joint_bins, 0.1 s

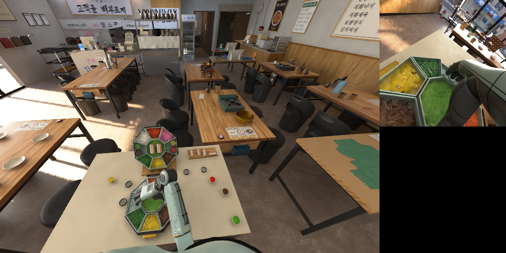R joints -58 3 108 36 -98 -66, 188 407 859, 0 -1 -100, -68 73 -1, 115, tips 20 -26 140, 27 139 140, 5 139 141, -16 139 137. Torso joints 694. Base. Head 38 40. Camera 97 52 1684, 60 47 -64, 61 -79 0

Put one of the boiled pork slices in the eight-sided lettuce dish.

129 129 130 128 125 129 255 128 128 128 128 128 128 128 128 128 128 128 128 128 128 128 128 128 128
